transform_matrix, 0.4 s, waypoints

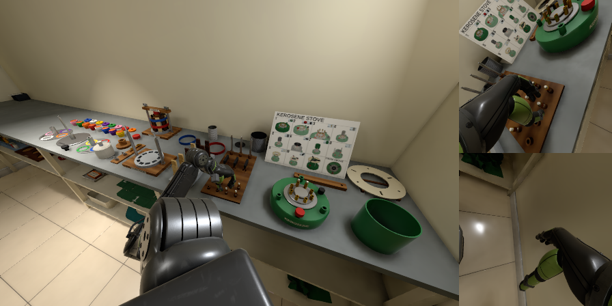R 223 -325 511, -10 -20 -97, 99 7 -12, 96, tips 15 -12 123, 21 106 124, 4 106 125, -13 107 122, -28 104 102. L 231 526 917, 1 0 -100, -99 -13 -1, 27, tips 15 -25 124, 24 -67 125, 6 -67 125, -10 -40 66, -21 -39 59. Base. Head 66 35. Camera 54 82 1437, 33 75 -57, 92 -40 0
right matrix: -0.094 0.991 -0.100 0.223 0.977 0.073 -0.200 -0.325 -0.191 -0.116 -0.975 0.511; gripper: 0.096; thumb: 0.015 -0.012 0.123; index: 0.021 0.106 0.124; middle: 0.004 0.106 0.125; ring: -0.013 0.107 0.122; little: -0.028 0.104 0.102
left matrix: 0.127 -0.992 0.007 0.231 -0.992 -0.127 -0.002 0.526 0.003 -0.006 -1.000 0.917; gripper: 0.027; thumb: 0.015 -0.025 0.124; index: 0.024 -0.067 0.125; middle: 0.006 -0.067 0.125; ring: -0.010 -0.040 0.066; little: -0.021 -0.039 0.059
base: 0.000 0.000 0.000
head: 1.157 0.610

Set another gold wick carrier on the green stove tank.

right matrix: -0.095 0.990 -0.101 0.223 0.977 0.073 -0.200 -0.325 -0.191 -0.118 -0.975 0.511
left matrix: 0.127 -0.992 0.007 0.231 -0.992 -0.127 -0.002 0.526 0.002 -0.006 -1.000 0.903; gripper: 0.020; thumb: 0.015 -0.031 0.123; index: 0.023 -0.064 0.125; middle: 0.006 -0.064 0.125; ring: -0.010 -0.040 0.064; little: -0.021 -0.039 0.058
